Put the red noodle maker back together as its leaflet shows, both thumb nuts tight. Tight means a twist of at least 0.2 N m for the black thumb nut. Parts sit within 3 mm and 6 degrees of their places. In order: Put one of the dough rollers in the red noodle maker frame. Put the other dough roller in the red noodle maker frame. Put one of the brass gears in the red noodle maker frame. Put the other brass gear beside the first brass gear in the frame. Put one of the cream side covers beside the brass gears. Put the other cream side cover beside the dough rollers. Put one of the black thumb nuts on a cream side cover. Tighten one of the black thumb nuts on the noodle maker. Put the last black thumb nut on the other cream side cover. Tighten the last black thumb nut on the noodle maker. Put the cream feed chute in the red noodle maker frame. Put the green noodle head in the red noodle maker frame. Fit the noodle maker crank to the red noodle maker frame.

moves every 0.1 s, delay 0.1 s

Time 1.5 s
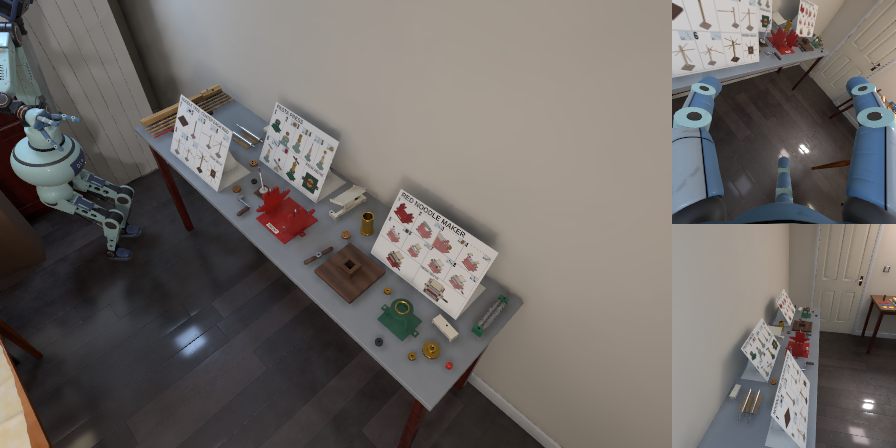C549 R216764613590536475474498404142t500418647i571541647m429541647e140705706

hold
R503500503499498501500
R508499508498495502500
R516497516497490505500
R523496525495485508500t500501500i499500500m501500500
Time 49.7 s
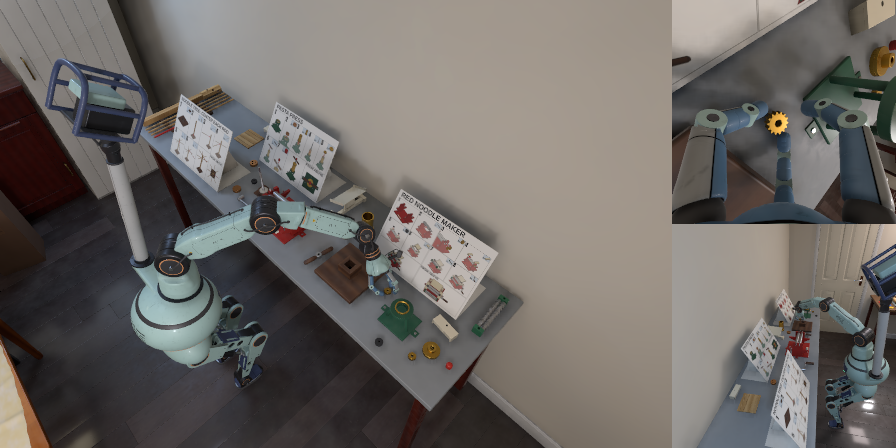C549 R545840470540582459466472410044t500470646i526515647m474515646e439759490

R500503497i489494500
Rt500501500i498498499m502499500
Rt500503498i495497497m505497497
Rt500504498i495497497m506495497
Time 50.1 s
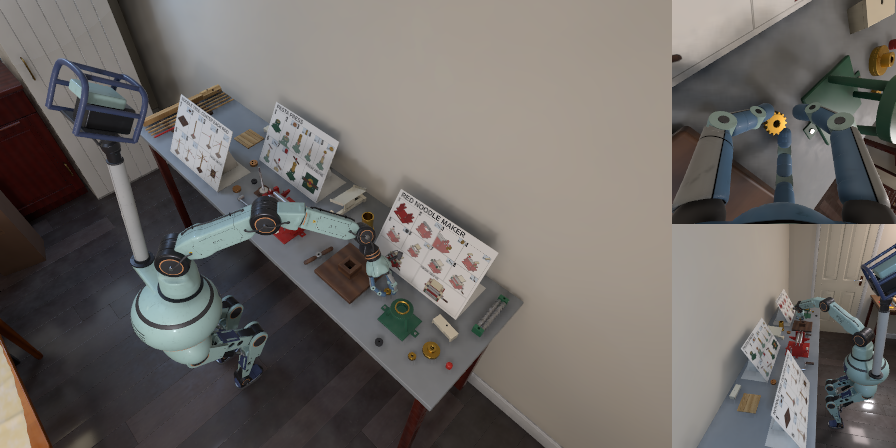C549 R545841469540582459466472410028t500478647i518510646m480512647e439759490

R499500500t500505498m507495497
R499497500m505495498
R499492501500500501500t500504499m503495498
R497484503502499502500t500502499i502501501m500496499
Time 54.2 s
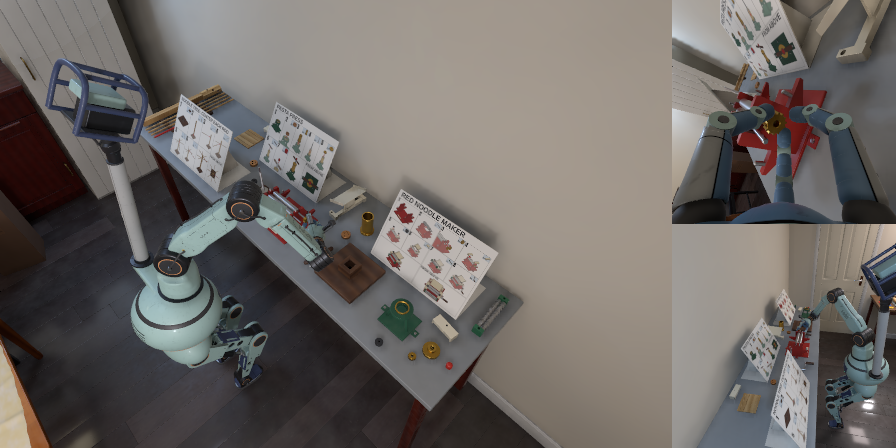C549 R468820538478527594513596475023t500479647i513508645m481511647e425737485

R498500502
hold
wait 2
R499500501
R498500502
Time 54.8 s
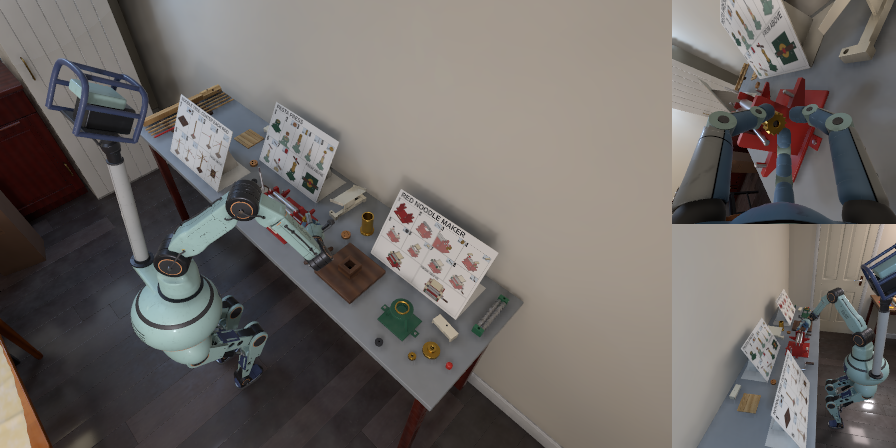C549 R468820538478527594513596475023t500479647i513508645m481511647e425737486

R496500504
R494500506
R492500508
R492500509
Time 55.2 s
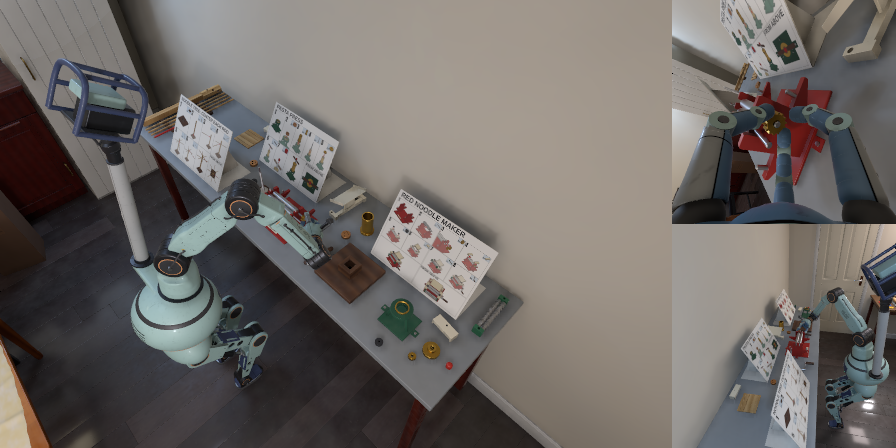C549 R466820540478527594513596475023t500479647i513508645m481511647e424736487

R493500508
R494500506
R495500505
R497500503
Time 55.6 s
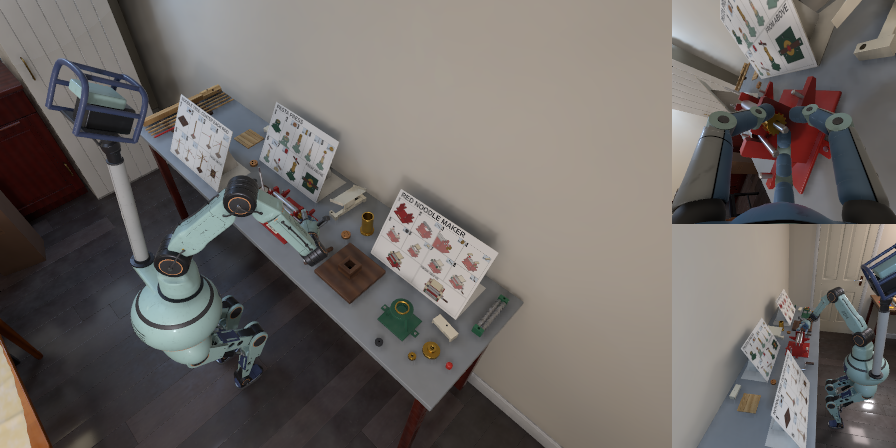C549 R463820543478527594513596475023t500479647i513508645m481511647e423734489

R498500502
hold
hold
Rt500501500m502497499
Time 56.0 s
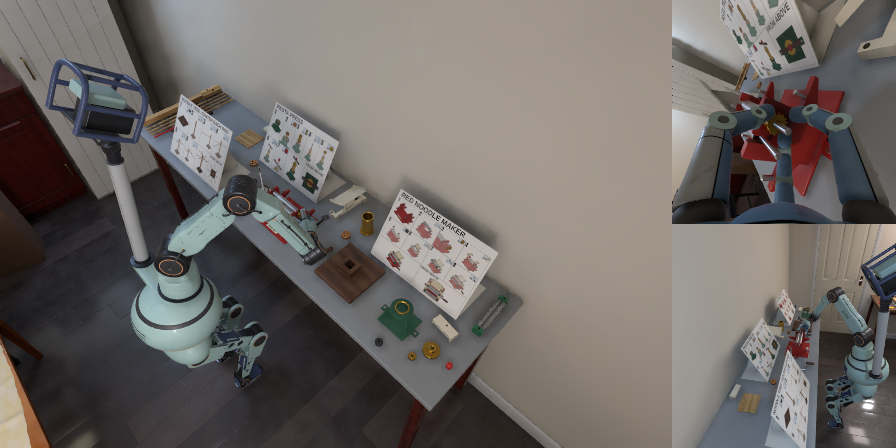C549 R462820544478527594513596475023t500479646i513508645m481512647e422734489

R499501501t500499500m500499500
Rt500498500i502501500m498501500
Rt500495500i504502500m496502500
R499500501t500490500i511506501m491504500
Rt500488501i511506501m490505500
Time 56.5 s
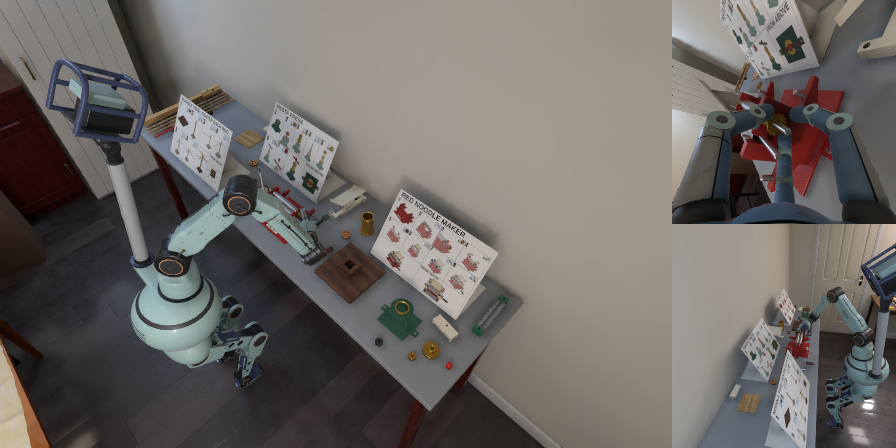C549 R462820544478527594513596475025t500478646i515509645m481513646e422734489

Rt500487501i509505501m489504500
Rt500489502i505503501m490503501
R499500501t500493502m492502501
R500500500t500502501m491502502
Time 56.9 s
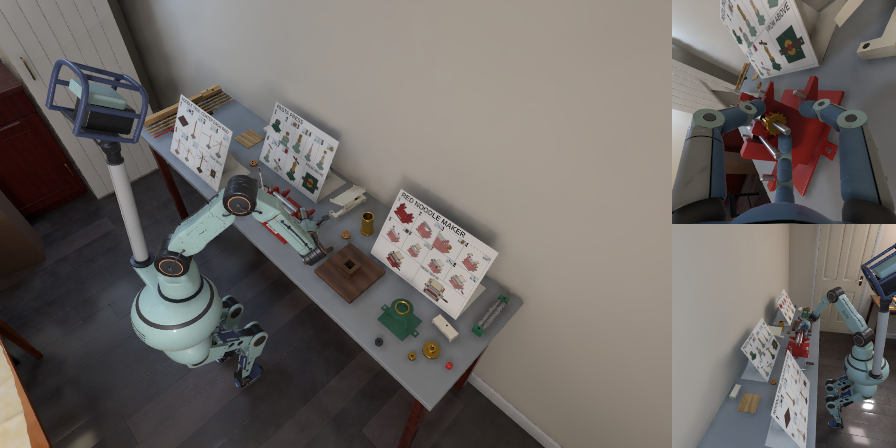C549 R462820544478527594513596475046t500466646i525515646m475516645e422734489

R501500499t500505500m491501502
Rm492501502
R502501498i501500500
R505501494m494500502
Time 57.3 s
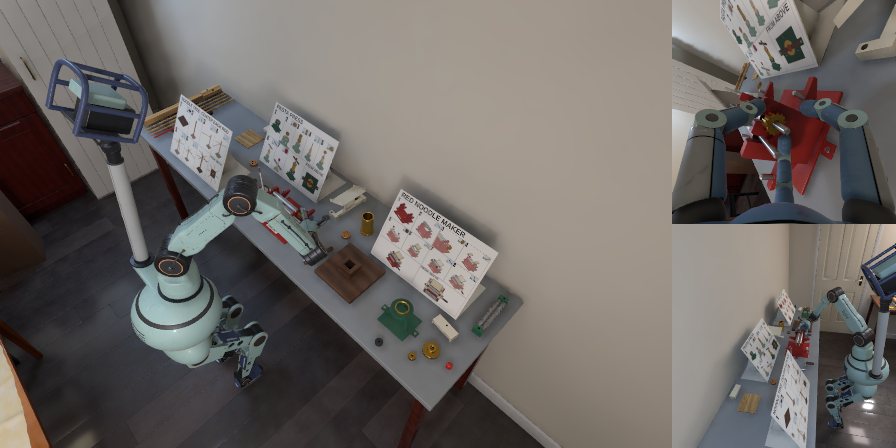C549 R463820543478528594513596475048t500468647i526515646m471517646e422734489

R509500490m497500501
R512499487m504498500
R513500486m507498499
R513500487
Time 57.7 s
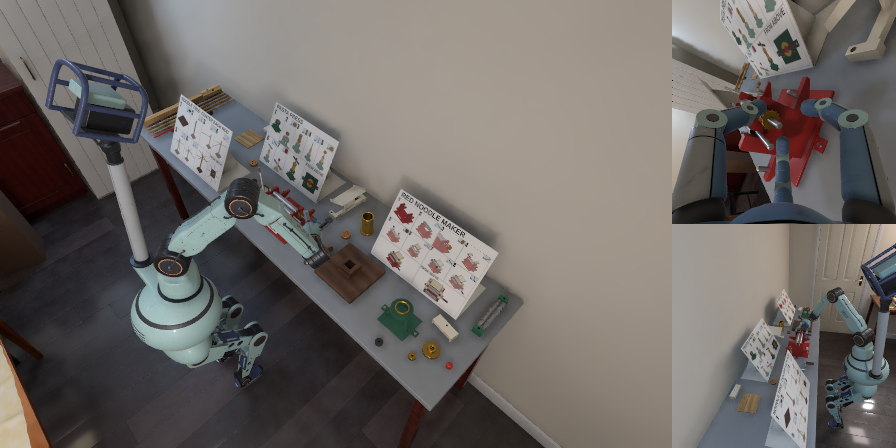C549 R466820539478527594513596475051t500469647i527515646m467517647e424736487

R510500490
hold
R501500499
hold
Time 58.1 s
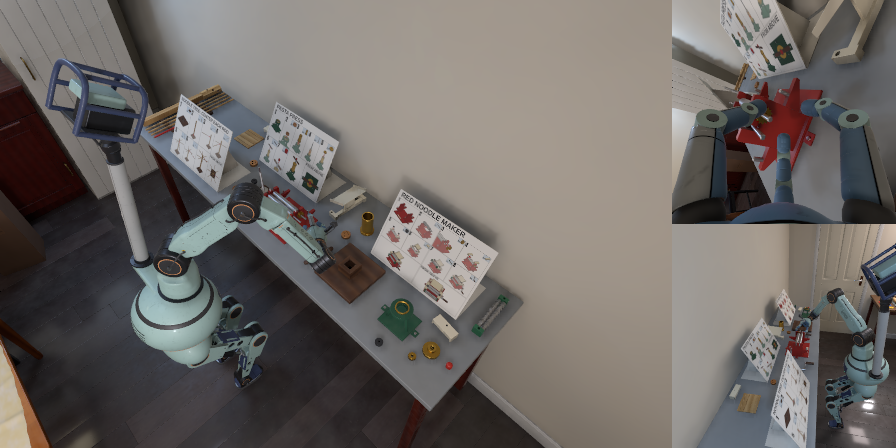C549 R470820535478527594513596475047t500469647i527515646m472516647e426738484

hold
R502501494499501498500t500501500m501500500
R505501486498503496500
R508500474496505492500
